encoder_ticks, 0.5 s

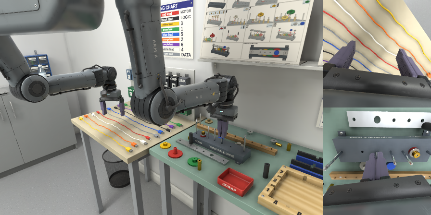R joints -2 -1 32 93 -7 -91 -3, 367 -441 857, 0 0 -100, 38 93 0, 5. L joints 11 -4 -17 80 2 -92 16, 481 108 876, 0 0 -100, 0 100 0, 94. Torso joints 588. Base. Camera -409 -407 1261, 90 25 -35, 25 -97 -5
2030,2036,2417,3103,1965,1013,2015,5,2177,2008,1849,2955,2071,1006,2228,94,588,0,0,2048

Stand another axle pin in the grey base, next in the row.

2031,2038,2415,3089,1966,1026,2016,0,2177,2008,1849,2955,2071,1006,2228,94,588,0,0,2048
